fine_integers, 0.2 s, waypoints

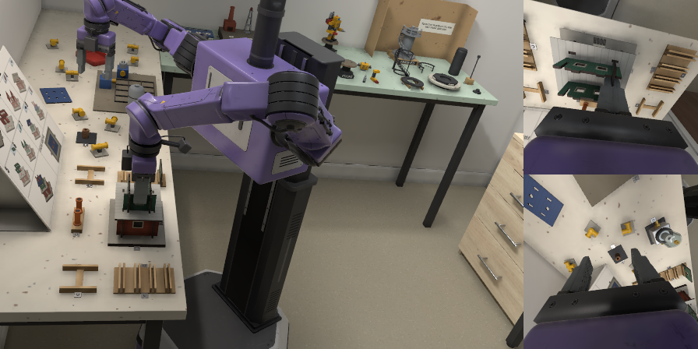R 270 -438 177, 0 0 -100, -67 74 0, 70. L 397 67 107, 0 0 -100, 47 88 0, 3. Base. Camera 949 954 863, -61 -59 -53, -76 62 19
27002,-43818,17748,-11260,29325,26,7000,39673,6717,10724,-7540,-30492,0,323,0,0,0

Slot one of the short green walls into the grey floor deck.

27039,-43827,17737,-11258,29330,27,7000,39701,6697,10607,-7546,-30508,29,1523,0,0,2
